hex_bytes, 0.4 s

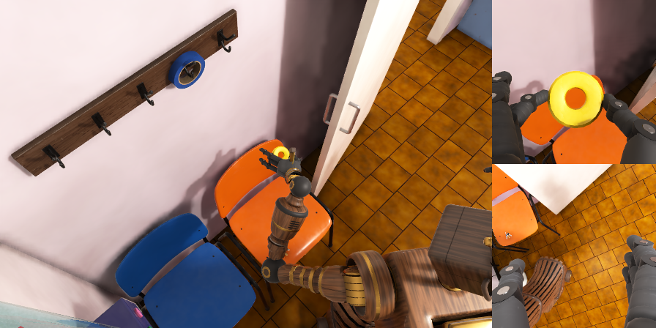R 894 1245 621, -27 91 33, 92 14 37, 126, tips 0 -75 145, 23 74 147, 0 74 147, -23 74 147. L 103 1359 728, -23 53 81, 96 26 10, 65, tips 0 44 145, 23 -83 143, 0 -38 147, -23 -78 145. Camera 2423, -2 89 45, 100 3 0

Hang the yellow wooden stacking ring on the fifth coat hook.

800800800800800800000800800800800800800800800800800800800BE56295E094592172B9A1800800800800800800800800800800800800
